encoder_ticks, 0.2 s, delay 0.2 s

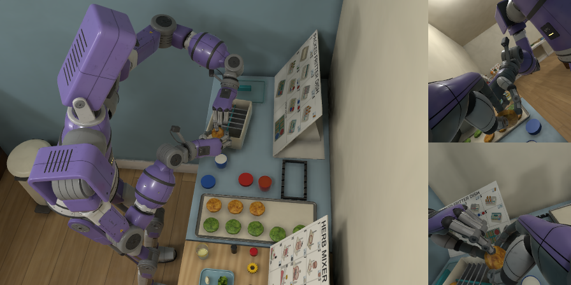R joints 24 7 -51 124 -9 -60 91, 380 156 159, 18 84 -50, 98 -21 0, 41, tips 15 18 124, 24 73 125, 6 75 125, -10 42 57. L joints 86 66 -86 94 151 -70 -96, 383 176 178, -11 -49 -87, 19 85 -50, 2, tips 15 -35 124, 16 -60 125, 7 -44 71, -10 -40 63. Torso joints 503. Base. Camera 512 -770 1395, -9 58 -81, 100 5 -8
2322,2125,1467,3457,1942,1363,3082,41,15,18,124,24,73,125,6,75,125,-10,42,57,3024,2797,1073,3117,3763,1252,953,2,15,-35,124,16,-60,125,7,-44,71,-10,-40,63,503,0,0,2048

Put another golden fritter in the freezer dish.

2322,2126,1468,3457,1942,1363,3082,39,15,18,124,24,73,125,6,75,125,-10,42,57,3025,2797,1073,3117,3762,1252,954,0,16,-40,123,16,-56,124,7,-44,70,-10,-41,62,503,0,0,2048
